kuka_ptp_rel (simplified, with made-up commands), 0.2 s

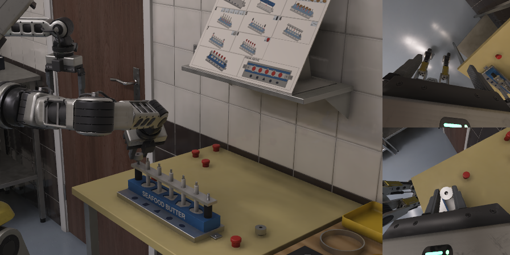R joints 67 121 -81 126 -51 50 -63, 288 -379 128, 41 49 -77, 77 -64 0, 29. L joints 118 5 -96 82 -62 91 -104, 401 -48 248, 0 0 -100, 0 -100 0, 110. Torso joints 433. Base. Camera -1106 -1205 757, 86 40 -32, 43 -90 0

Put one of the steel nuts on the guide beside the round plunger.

R: PTP_REL {A1 -0.20, A2 -0.35, A3 -0.95, A4 -0.11, A5 -0.27, A6 -0.88, A7 -0.53}
R: GRIP(0.0)
